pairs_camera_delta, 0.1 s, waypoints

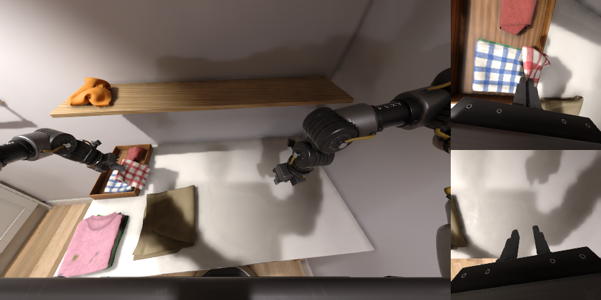R 214 115 573, -6 51 86, 97 -19 18, 29. L -519 94 749, 22 44 87, 96 -23 -13, 3. Base. Head 0 48. Camera 1524, 0 -67 -74

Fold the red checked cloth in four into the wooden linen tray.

R: position x=+0 y=+1 z=+0 rotation rx=-0.2 ry=-0.3 rz=-0.3 | L: position x=-25 y=+10 z=+11 rotation rx=+0.9 ry=+3.2 rz=-2.8 grip=+1 | base forward=+0 left=+0 turn_left=+0.0 | head pan=-0.1 tilt=+0.0
